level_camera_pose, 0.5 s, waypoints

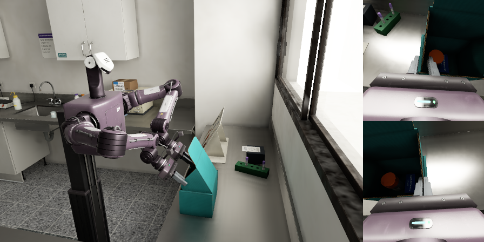R -5 665 1008, 76 62 -18, -24 0 -97, 2. L 39 665 1196, 77 62 -17, -22 0 -98, 24. Base. Camera 837, -1 34 94, 100 3 0
R499666502576562482476500403002 L510666549577562483478500402024 B500500500

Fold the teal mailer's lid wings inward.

R499666502576562481476500403000
